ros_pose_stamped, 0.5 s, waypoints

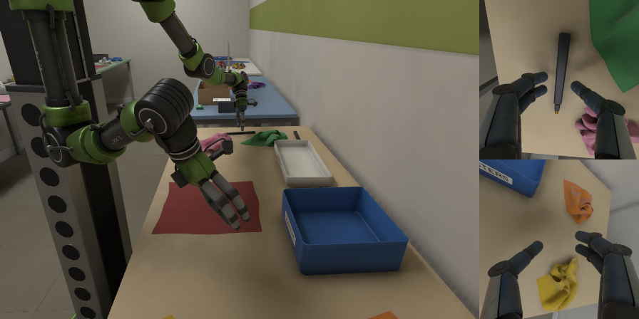R 467 -330 194, 62 -17 -76, 46 -71 53, 49, tips 0 -34 145, 12 33 147, -12 33 147. L 301 700 44, 0 0 -100, 33 -95 0, 36, tips 0 27 146, 12 -26 146, -12 -26 146. Base. Camera 567 -796 524, -17 90 -40, 98 18 0
right_pose: {position: {x: 0.4671, y: -0.3300, z: 0.1938}, orientation: {x: 0.882, y: 0.323, z: 0.280, w: 0.198}}
right_gripper: {position: 0.0494}
right_thumb: {thumb_x: 0.0000, thumb_y: -0.0338, thumb_z: 0.1455}
right_index: {index_x: 0.0115, index_y: 0.0326, index_z: 0.1466}
right_middle: {middle_x: -0.0115, middle_y: 0.0326, middle_z: 0.1466}
left_pose: {position: {x: 0.3008, y: 0.7003, z: 0.0436}, orientation: {x: 0.986, y: 0.165, z: 0.000, w: 0.000}}
left_gripper: {position: 0.0356}
left_thumb: {thumb_x: 0.0000, thumb_y: 0.0271, thumb_z: 0.1456}
left_index: {index_x: 0.0115, index_y: -0.0255, index_z: 0.1465}
left_middle: {middle_x: -0.0115, middle_y: -0.0257, middle_z: 0.1462}
base: {forward: 0.0000, left: 0.0000, turn_left: 0.000}

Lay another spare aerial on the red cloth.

right_pose: {position: {x: 0.4677, y: -0.3298, z: 0.1890}, orientation: {x: 0.882, y: 0.323, z: 0.280, w: 0.198}}
right_gripper: {position: 0.0497}
right_index: {index_x: 0.0115, index_y: 0.0321, index_z: 0.1465}
right_middle: {middle_x: -0.0115, middle_y: 0.0321, middle_z: 0.1465}
left_pose: {position: {x: 0.3006, y: 0.6972, z: 0.0156}, orientation: {x: 0.986, y: 0.165, z: 0.000, w: 0.000}}
left_gripper: {position: 0.0357}
left_index: {index_x: 0.0115, index_y: -0.0256, index_z: 0.1464}
left_middle: {middle_x: -0.0115, middle_y: -0.0258, middle_z: 0.1462}
